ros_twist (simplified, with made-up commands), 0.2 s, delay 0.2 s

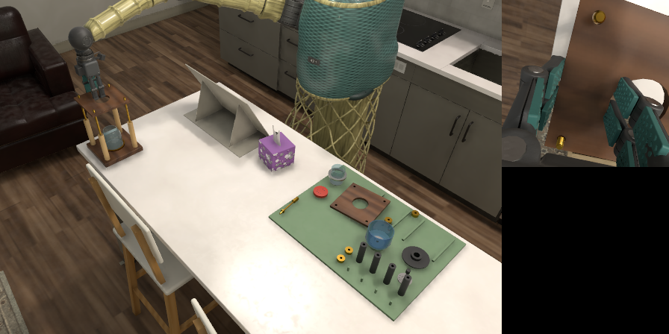R 932 -574 272, 1 0 -100, 15 99 1, 52. Base. Camera 1684 890 1250, -57 -47 -67, -65 76 1

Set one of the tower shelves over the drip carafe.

twist: {linear: {x: -0.003, y: 0.000, z: -0.110}, angular: {x: 0.00, y: 0.00, z: 0.00}}
gripper: {position: 0.042}
cmd_vel: {linear: {x: 0.000, y: 0.000}, angular: {z: 0.00}}
